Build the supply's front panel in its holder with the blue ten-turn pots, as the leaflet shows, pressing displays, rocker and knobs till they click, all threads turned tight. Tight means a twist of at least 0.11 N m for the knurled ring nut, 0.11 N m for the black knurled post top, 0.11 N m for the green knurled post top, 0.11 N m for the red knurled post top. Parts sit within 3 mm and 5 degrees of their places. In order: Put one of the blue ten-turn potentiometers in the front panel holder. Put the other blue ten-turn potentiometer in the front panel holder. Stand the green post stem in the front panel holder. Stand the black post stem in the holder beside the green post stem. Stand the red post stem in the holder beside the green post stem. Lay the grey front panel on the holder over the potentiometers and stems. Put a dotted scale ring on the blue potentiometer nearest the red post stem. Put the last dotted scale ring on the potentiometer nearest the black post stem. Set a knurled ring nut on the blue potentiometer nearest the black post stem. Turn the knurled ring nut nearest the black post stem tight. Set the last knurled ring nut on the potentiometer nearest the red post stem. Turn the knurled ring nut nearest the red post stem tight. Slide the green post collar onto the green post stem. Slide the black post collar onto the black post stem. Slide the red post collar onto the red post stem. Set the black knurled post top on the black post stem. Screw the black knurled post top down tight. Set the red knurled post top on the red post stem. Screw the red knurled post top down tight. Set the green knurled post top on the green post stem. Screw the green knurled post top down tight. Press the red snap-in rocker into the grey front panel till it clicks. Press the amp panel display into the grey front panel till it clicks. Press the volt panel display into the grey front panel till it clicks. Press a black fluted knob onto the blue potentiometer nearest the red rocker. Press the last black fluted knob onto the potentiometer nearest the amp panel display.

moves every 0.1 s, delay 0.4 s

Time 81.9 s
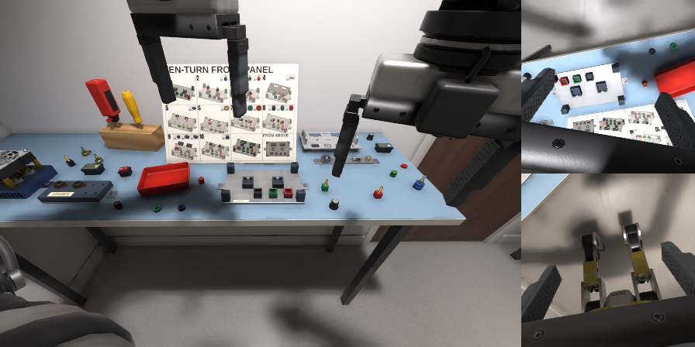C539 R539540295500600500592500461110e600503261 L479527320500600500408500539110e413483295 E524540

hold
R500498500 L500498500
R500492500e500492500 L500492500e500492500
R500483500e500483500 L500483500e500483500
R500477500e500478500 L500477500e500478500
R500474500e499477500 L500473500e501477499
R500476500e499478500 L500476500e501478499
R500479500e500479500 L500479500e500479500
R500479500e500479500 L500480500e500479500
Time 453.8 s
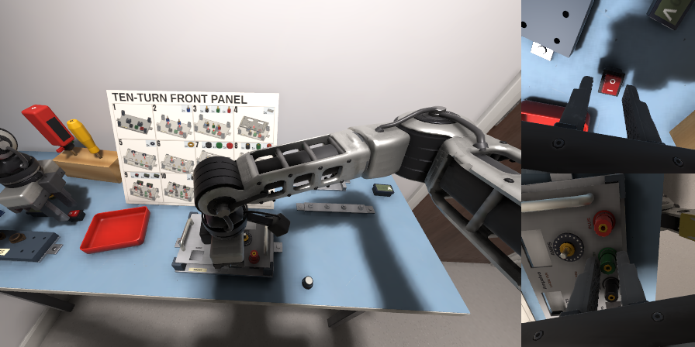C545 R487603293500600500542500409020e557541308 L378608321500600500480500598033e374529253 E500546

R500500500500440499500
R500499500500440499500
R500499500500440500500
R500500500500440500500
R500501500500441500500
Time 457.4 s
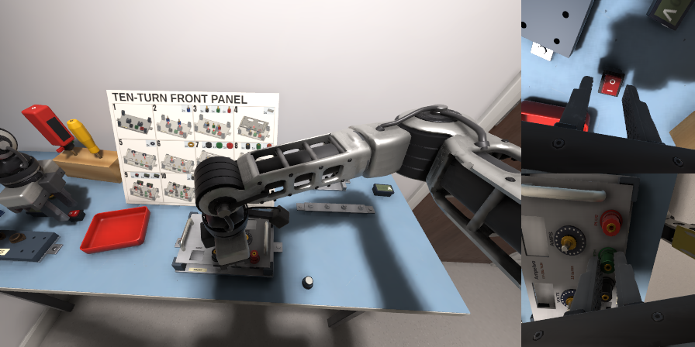C545 R487603293500600500505500400015e558543308 L378608321500600500480500598033e374529253 E500546

R500500500500560500500
R500500500500559500500
R500500500500559500500
R500500500500560500500
R500500500500560500500
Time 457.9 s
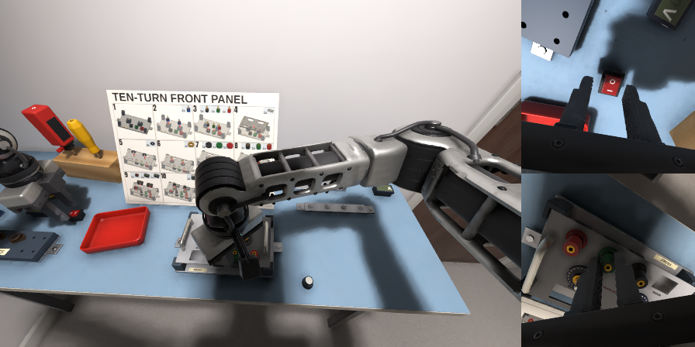C545 R487603293500600500407500463015e558549306 L378608321500600500480500598033e374529253 E500546

R500500500500560500500
R500500500500556500510
R500500500500535500506
R500501499499509500500
R500500500500477500500
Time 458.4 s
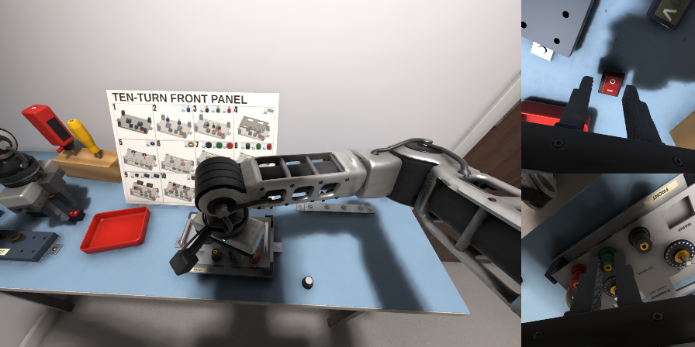C545 R487604293500600500419500558015e558556304 L378608321500600500480500598033e374529253 E500546

R500500500500452500500
R500500500500442500500
R500500500500440500500
R500500500500440500500
R500500500500440500500
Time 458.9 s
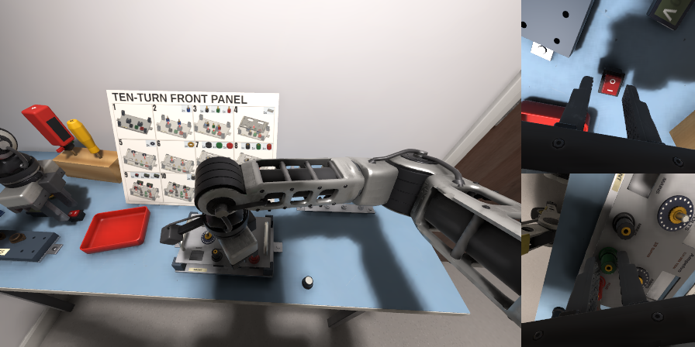C545 R487604293500600500423500563021e558555304 L378608321500600500480500598033e374529253 E500546

R500500500500440500500
R499500500500440500500
R500500500500440500500
R500500500500440500500
R500500500500440500500
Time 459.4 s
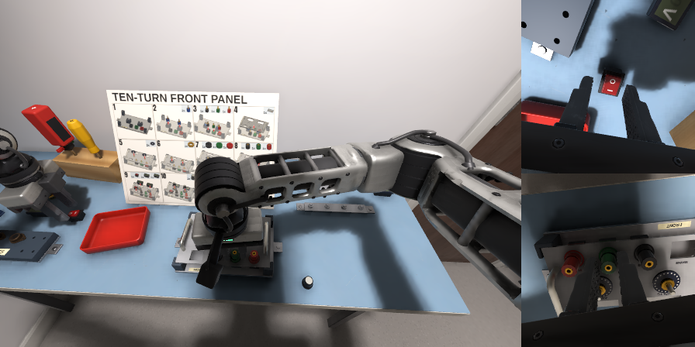C545 R487604293500600500409500458021e558549307 L378608321500600500480500598033e374529253 E500546

R500499500500440500500
R500500500499440500500
R500500500500440500500
R500500500500440500500
R500500500500440500500
